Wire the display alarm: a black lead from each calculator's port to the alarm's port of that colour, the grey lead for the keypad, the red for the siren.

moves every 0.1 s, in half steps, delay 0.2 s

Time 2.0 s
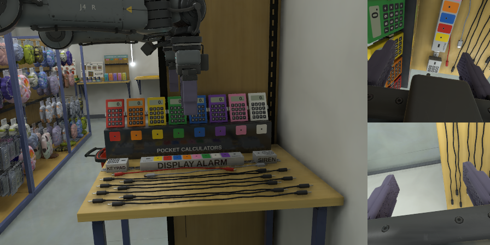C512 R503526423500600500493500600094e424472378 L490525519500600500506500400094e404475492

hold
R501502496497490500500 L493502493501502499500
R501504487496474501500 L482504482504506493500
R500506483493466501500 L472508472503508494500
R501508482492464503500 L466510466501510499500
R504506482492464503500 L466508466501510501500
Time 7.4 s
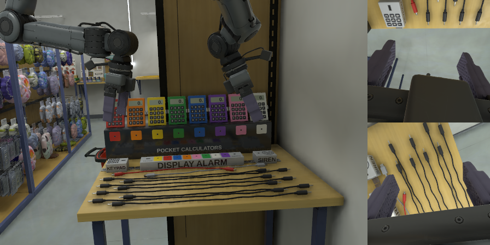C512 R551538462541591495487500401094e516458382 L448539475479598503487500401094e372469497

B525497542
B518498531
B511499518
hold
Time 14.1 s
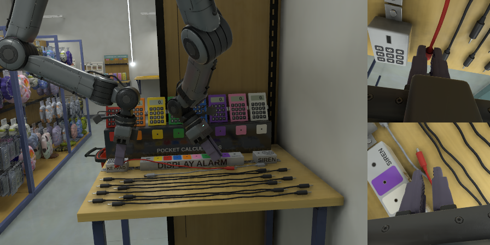C512 R526580492556580478463500407016e514486434 L444579487482598498508500400010e371489490

hold
hold
hold
R510504499499488494500
R520510499497478490500
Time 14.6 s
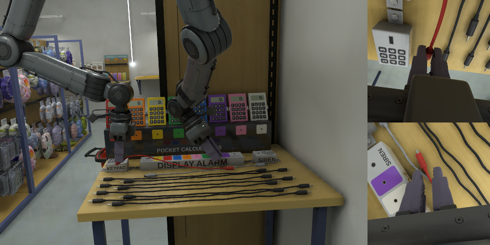C512 R526580492556580478463500407016e514486434 L445577487490599499503500400010e367487493

R526512498496476488500
R524510501498476488500
R524510499498476488500
R522512499497478490500
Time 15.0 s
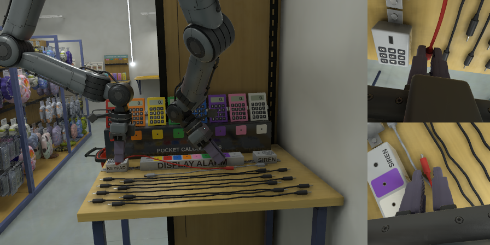C512 R530582492563576485476500403016e516484435 L445577487490599499503500400010e367487493

R518516499497486494500
R512518500500494498497
R507512491500490500500
R504504483500484500500
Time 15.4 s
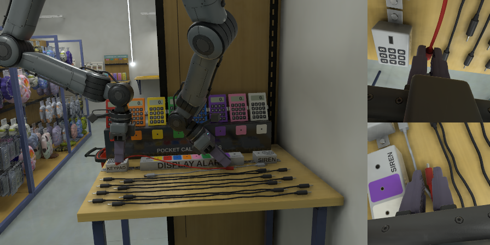C512 R535585492570571494491500400016e518483436 L445577486490599499503500400010e367487493

R505502479500480500500
R502500484500482500500
R500500502500490500500
R499500522
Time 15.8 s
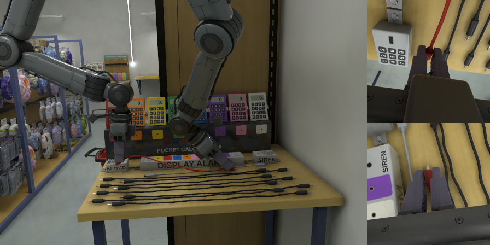C512 R536587489571571501502500400013e523482433 L445577486490599499503500400010e367487493

R497498533
R496500529
R498506516
R499508504
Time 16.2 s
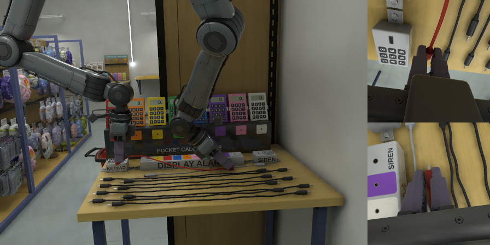C512 R536587492571571505507500400013e522481435 L445577487490599500503500400010e367487493

R500506500
R500506500500498502487
hold
hold
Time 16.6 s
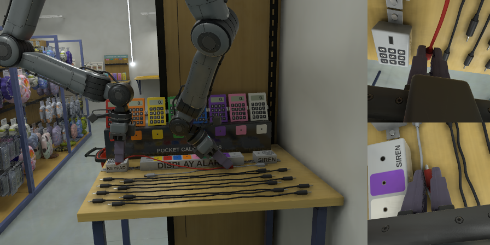C512 R535587494571570504506500400013e519481437 L445577486490599499503500400010e367487493

hold
hold
hold
hold
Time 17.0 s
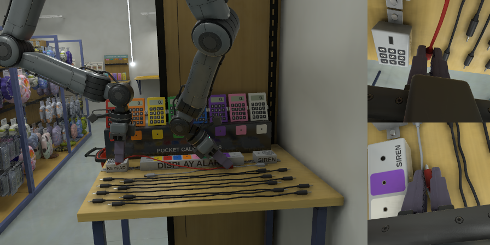C512 R535587494571571505507500400011e520481437 L445578487490599499503500400010e367487493

hold
R499482490508510511500 L525484505503496490500
R501454482517520522500 L552470511505492479500
R514440484521522523500 L566466511505492477500
R517444490521522521500 L566468511505492479500
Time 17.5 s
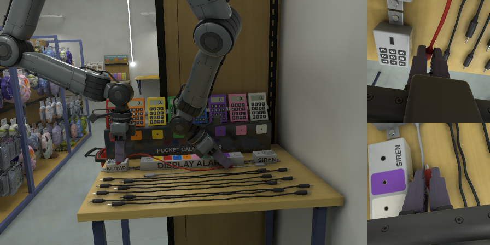C512 R535587494570571505506501400011e523481435 L445577487491600500504500400010e367487494

R515456494519522522500 L562470513507492479500
R518468497519522524500 L564472513507492477500
R522476499521522523500 L568476513505494479500
R522482499521522523500 L568482513503494481500
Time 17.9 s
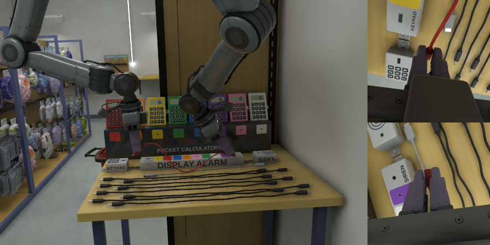C512 R537574491555583506486517403011e536480419 L461569490509599505511504401010e370488500

R522484501519522524500 L568486513503494481500
R525486505519520524500 L571486514505494481500
R525486505521520523500 L571486516505494481500
R527486504521522523500 L571488514503494481500
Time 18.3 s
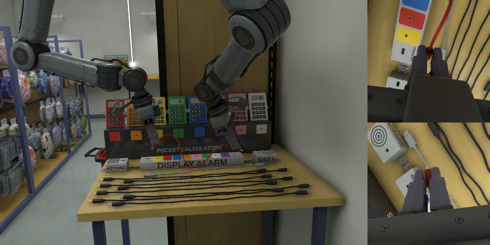C512 R542569491541590512465527410011e539481408 L476565492524597509517505402010e377491504

R525486505519522524500 L570488512503494481500
R525486507519522522500 L571488514506494483500
R525486507519522522500 L571488516506494483500
R525488505519520524500 L571488514503494481500
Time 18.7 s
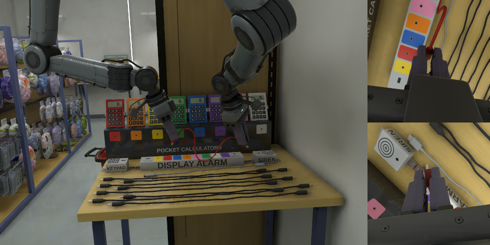C512 R548566492527594521446533423011e539481400 L492562496537592514523505403010e386494505

R523488505521520523500 L570488512503494481500
R523486507521522523500 L571488514505492481500
R523486507519522524500 L571488514505494481500
R525486507519522524500 L571490514504494483500
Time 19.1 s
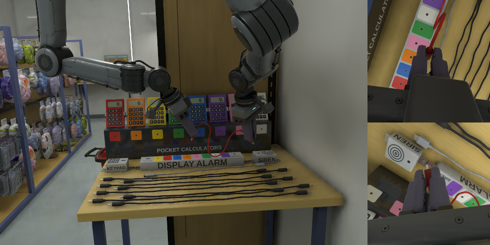C512 R553563493515594532429532438011e538482395 L508559499548586519528505404010e395496505

R525486509519522524500 L571494516504494483500
R525488509519520524500 L569498517505494481500
R522490513521520521500 L555506515505492479500
R518494512521522521500 L540516513505492479500
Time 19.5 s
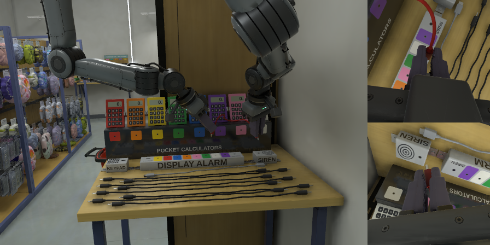C512 R558561495506590543415527454011e537482392 L522557502557579524533504406010e406497503

R512500514519522524500 L532524512505492477500
R511506519519522524500 L532530514505492477500
R506518527521522523500 L530534514505494481500
R500534532519520522500 L526538513504496485500
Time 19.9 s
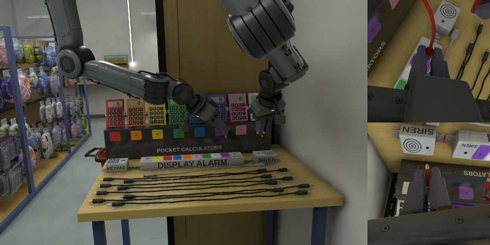C512 R563559498498582557404515475011e535483391 L535560505568566531540502408010e414497500

R495552537514516516500 L518542510503498492500
R495560535510510511500 L513544506
R497554521505506503500 L506536503
R501542508502502500500 L502524502
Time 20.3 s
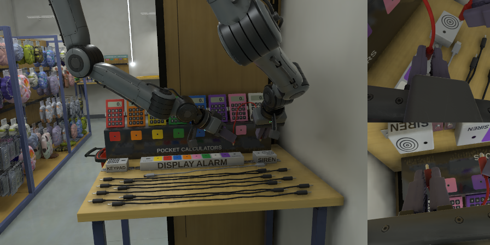C512 R564566505495572569400502491011e531486398 L541569508574557536543500410010e422496497

R500524500 L500514500
hold
L500500500
hold
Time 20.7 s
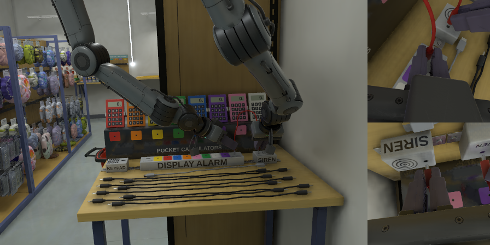C512 R563576508495570571400500493011e530486407 L542575509574557536543500410010e427496495

hold
hold
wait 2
R500504500498500502500 L500502500
R502508500 L500506500
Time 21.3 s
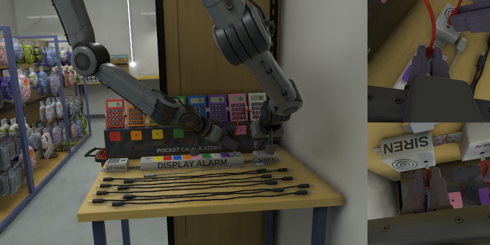C512 R563576508495570571400500493011e530486407 L542575509574557536543500410010e427496495

R502510500 L498510500
R502512498498500500500 L496514499500500502500
R499516496 L496516499
R497520492496500501500 L494520499499500504500
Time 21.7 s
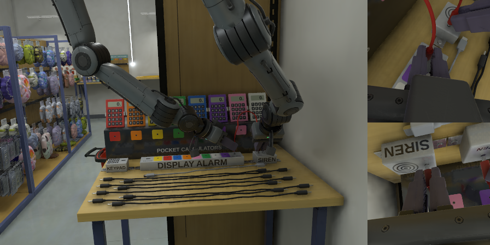C512 R563577508494571570400499493011e530486408 L542576509574557536543500410010e428495495

R497524490492502501500 L490524497497500506500
R496526486490502501500 L487526496497500508500
R494524487 L490526497
R494520489
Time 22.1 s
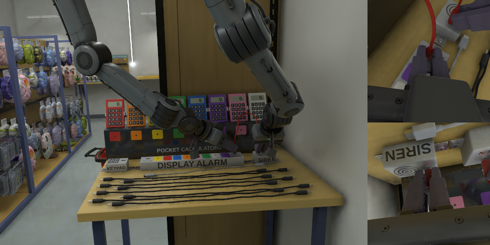C512 R564579508494571570400498493011e531485410 L542578509574557536543500410010e429495494

R495510495498500500500 L496510499498500502500
R496500501502500500500 L500500500500500498500
R496498503 L500498500
L502498500
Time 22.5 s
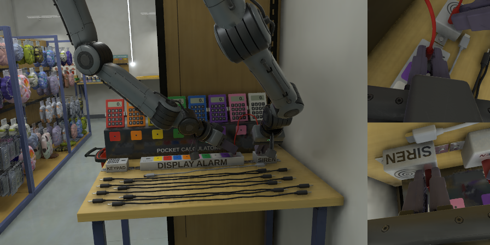C512 R564579508494571570400498493011e531485411 L542578509574557536543500410010e429495493

Le503498508
hold
hold
R498498502502500502510 L502498500500500498510
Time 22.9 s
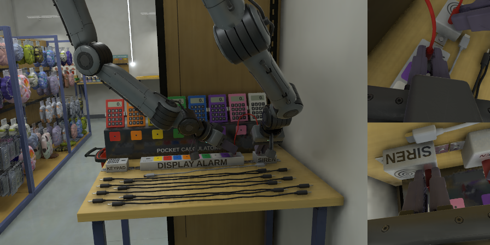C512 R564579508494571570400499493011e531486411 L542578509574557536544500410010e429495494

hold
hold
hold
R499496494500498498500 L494498499500500502500
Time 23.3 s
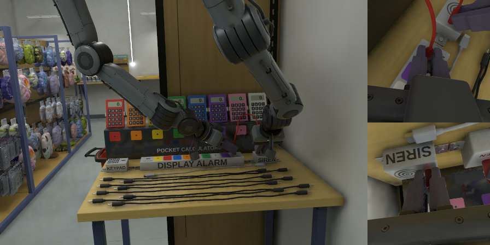C512 R564579508494571570400499493012e530486411 L542578509574557536544500410017e430495494

R502476471495490493500 L470482488497502510500
R505456449488482488500 L446466473493504521500
R503464449487480482500 L435464469492504527500
R501480465489480477500 L439468470490504530500
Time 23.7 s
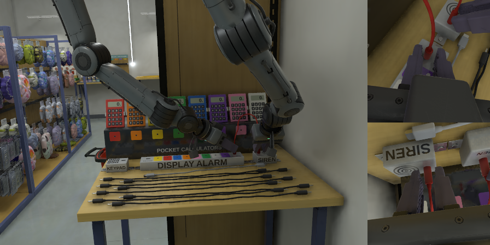C512 R563578507494571570400500491021e531486406 L541577508574558536543500410020e425496496

R499492482490480473500 L442478474490506532500
R501496492490480471500 L444486476491506534500
R501498496490480471500 L444490474489504534500
R505496495490482471500 L446490473489504534500
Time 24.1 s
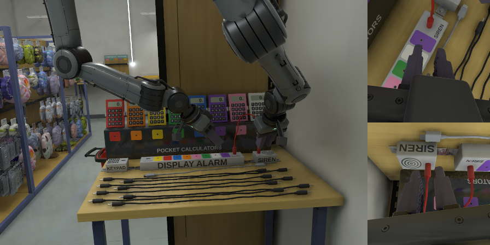C512 R564571497497579561405516474021e534485394 L526569501559576527539503408020e410498498

R501498494488482471500 L444492474489506534500
R501498494486480474500 L444492476489506534500
R501498496486480474500 L446496477491506534500
R501498496486480474500 L449500479491504534500
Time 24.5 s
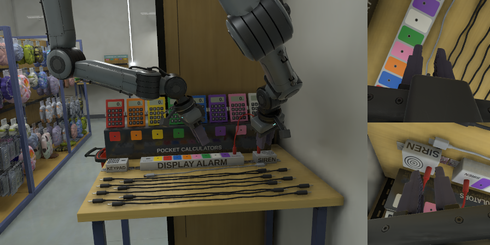C512 R564570496506584555416534458021e535483392 L513566495538591518534504406020e406498498

R499498494484480476500 L449506479489504536500
R499496496483480476500 L449512479489506536500
R499498496481478476500 L453516482489506534500
R499498496481478478500 L453520484489504534500
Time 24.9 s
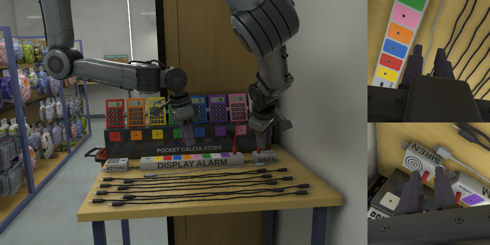C512 R564570495515587547431543442021e538482392 L501566490514598509529505404020e406498496

R499500494481478480500 L452526487491504534500
R499500496479478481500 L452532487491506534500
R497500496477478481500 L450538487489506534500
R497500496477478483500 L450542489488506532500
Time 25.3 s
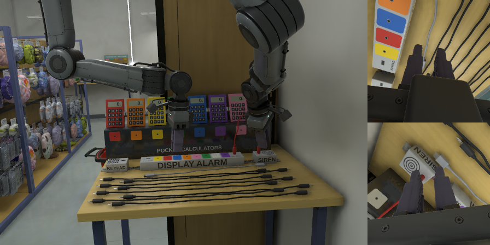C512 R565569494523590537450544425021e540480395 L490571486489599501524504403020e409498491

R497502494476478485500 L458538490488506532500
R497502496474478487500 L471528494490504532500
R498500498474478489500 L488512498495502519500
R495500497475476491500 L498502500499500506500
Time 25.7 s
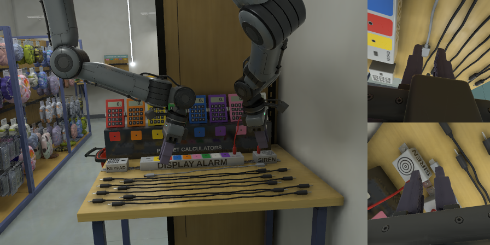C512 R564570492530592525470534411021e542478400 L480579483464593494519501402020e415497487

R494502497475476493500
R495504497473476494500
R497502496473478496500
R497502496475480497500
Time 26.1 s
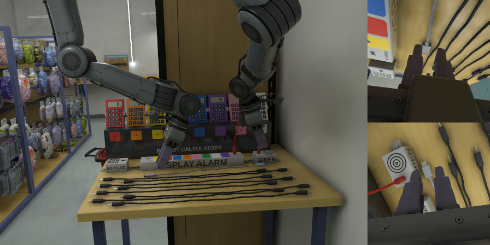C512 R563570492533594513489517402021e543477408 L478581483456589492518500402020e419497487

R498502498484486500500
hold
hold
L481514497490500489500
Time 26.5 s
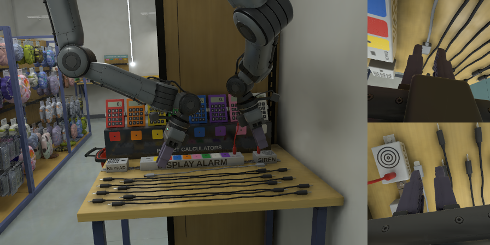C512 R563570491534594502503501400021e542476416 L478581483456589492518500402020e419497487

R500500500 L463524497479502481500
L459524498479502493500
L476518499485502510500
L492514499489504524500
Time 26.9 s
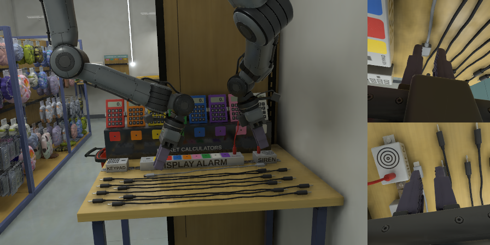C512 R563570491534594501504500400021e542476416 L474584483463592485517491402020e412497483

L492510499492504529500
L496502501495502519500
hold
L498500500500500502497
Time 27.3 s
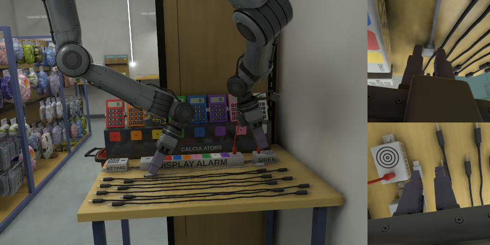C512 R563570491534594501504500400021e542476416 L470587482449583478517484403020e420496483

L498502500507500507500
L499502504514502516500
L501504506517500518500
L501506508516500516500
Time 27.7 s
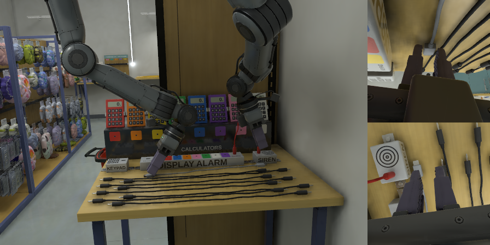C512 R562570491534594501504500400021e542476416 L470587482446581478517484403020e423496484

L499506504512500510500
hold
hold
L498502500500500500482
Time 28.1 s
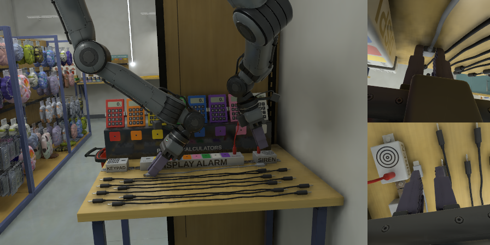C512 R563570491534594501504500400021e542476416 L470588484436576488518499402017e432494487

hold
hold
hold
hold
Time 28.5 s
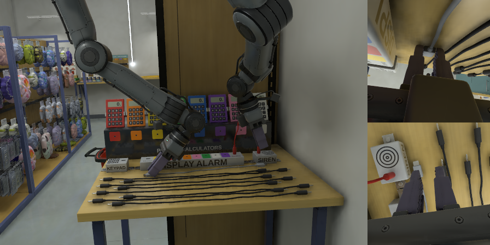C512 R563570491534594501504500400021e542477416 L470588484435575488518500402016e432494487

hold
R462510499501492494500 L494494499504500483500
R425520500500486488500 L489484495508498469500
R403528498500482488500 L476480487509498464500
R411526498502482486500 L478482485509498462500
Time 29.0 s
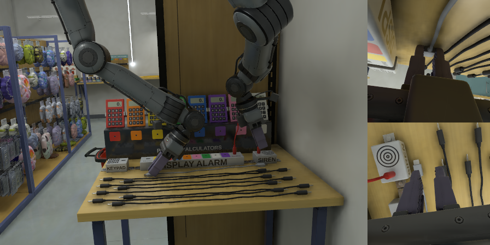C512 R560571491536593503506500400021e542477415 L471587484440579489518500402015e427496487

R417524500502482486500 L470480474507496465500
R417522500502484488500 L452476460504494469500
R447514499 L441470452504492473500
R486504498502498498500 L443468452503492477500
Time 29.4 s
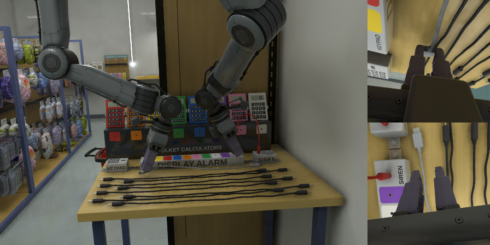C512 R542576491544590508518500402021e538479416 L466583481461592493520501402015e402497486

L468480470502496488500
L490494489
L502500502500500500500
hold
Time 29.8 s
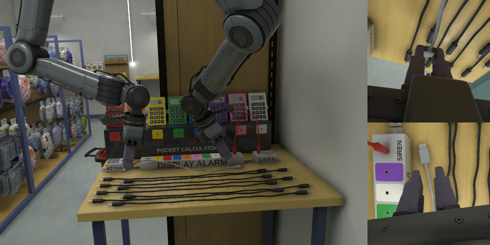C512 R533578491547587512524500403021e537480418 L454577471479598494525500403015e382493488

hold
R500500500
R504500501500498498500
R523506509502496486500
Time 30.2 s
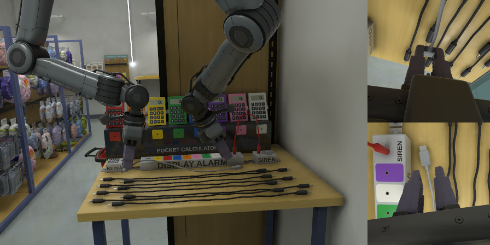C512 R533578491547587512524500403021e537480417 L454577471480598495525500403015e382493488

R543510516507494475500
R534514515505494481500
R515522506
R502526500
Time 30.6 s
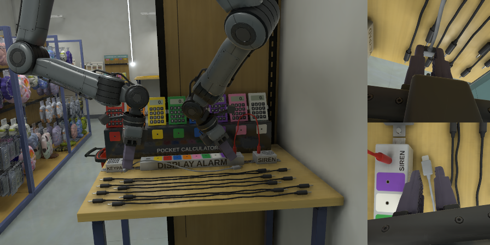C512 R538580493555582515526500404021e538478422 L454577471479598495525500403015e382494488

R502526500
R504526501
R502524502 L500500500
R500514500
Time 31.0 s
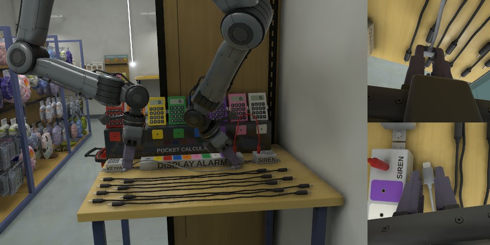C512 R541585493558580516528499404021e535478426 L454577471479598495525500403015e382493488

hold
hold
R502500500500500500480
hold
R500500500
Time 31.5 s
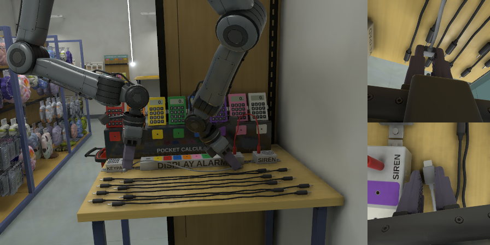C512 R541588494557580516528500404021e533479427 L454577471480598495525500403015e382493488

hold
hold
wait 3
R498500498
hold
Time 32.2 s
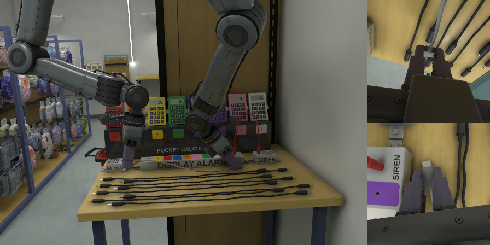C512 R541588494558580516528500404016e533479427 L454577471479598495525500403015e382493488

hold
hold
R495476495507510509500 L495492505506494487500
R490452489515520520500 L491484509513486476500
R486444490518524526500 L487478510514482472500
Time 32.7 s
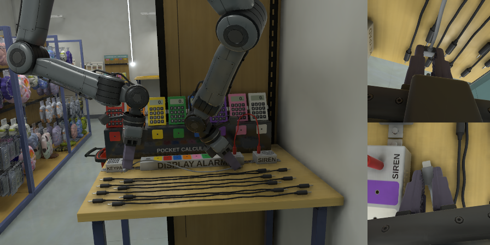C512 R541588493557580516528500404016e533479427 L454577471479598495525500403015e382493488

R483448492518524526500 L488478512514482472500
R479458495517524524500 L484480516514482472500
R475470495517524524500 L484480516512484472500
R469478496518524526500 L484482514512482472500
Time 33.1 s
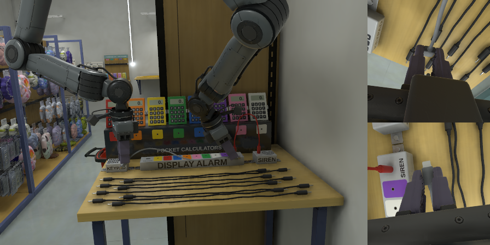C512 R538577491546587518510515402016e541478413 L451573473500600504537504407015e373490500

R465482497518524526500 L486486514512482472500e484488518
R463486497517522524500 L488490514512482472500e478488501
R462488499517522524500 L486490514512480472500e477490495
R460488500517524524500 L486488516510480470500
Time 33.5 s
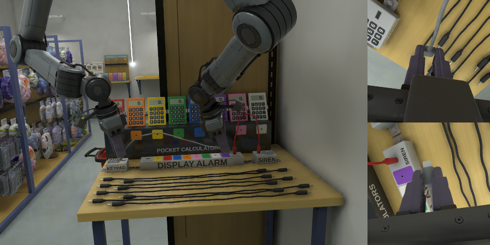C512 R532572490534591522490527404016e539481402 L448569476518598513549503413015e370486510

R460488500517524524500 L486488516508480471500
R460490500517522524500 L482486519504478473500
R462488499518522526500 L481484521501478476500
R458488502518524526500 L479484523499474482500
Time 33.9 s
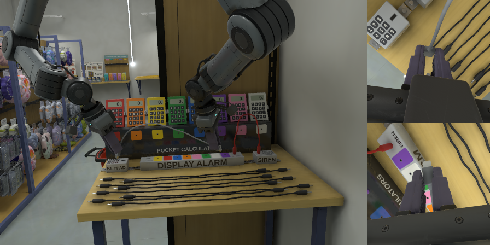C512 R522569490520593530465536413016e536483394 L445566480538589526563496423015e364483510

R458490500517524524500 L479486523497470490500
R459490498517522524500 L484488518494470503500
R460488500517522524500 L490490516494472513500
R460488502517524524500 L494494515498472512500e499510448
